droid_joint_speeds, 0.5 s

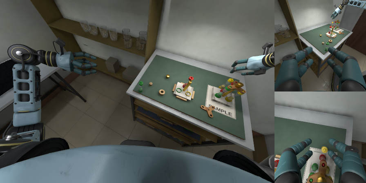R joints 62 83 -56 84 -101 65 -76, 546 -554 179, 51 -10 -86, -21 -98 -1, 42, tips 18 -29 131, 19 29 131, -19 29 131, -19 -29 131. L joints 12 42 17 112 -77 88 -133, 458 239 249, 31 -86 -41, -93 -36 5, 39, tips 19 28 131, 19 -27 131, -19 -27 131, -19 27 131. Torso joints 726. Base. Camera 123 3 552, 54 3 -84, 6 -100 0

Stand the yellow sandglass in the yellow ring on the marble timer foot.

[-0.08, -0.03, -0.03, -0.10, 0.03, -0.12, -0.08, 0.62, 0.000, 0.000, 0.000, 0.000, 0.000, 0.000, 0.000, 0.000, 0.000, 0.000, 0.000, 0.000, 0.00, 0.00, 0.00, 0.00, 0.00, 0.00, 0.00, 0.66, 0.000, 0.000, 0.000, 0.000, 0.000, 0.000, 0.000, 0.000, 0.000, 0.000, 0.000, 0.000, 0.000, 0.000, 0.000, 0.000]
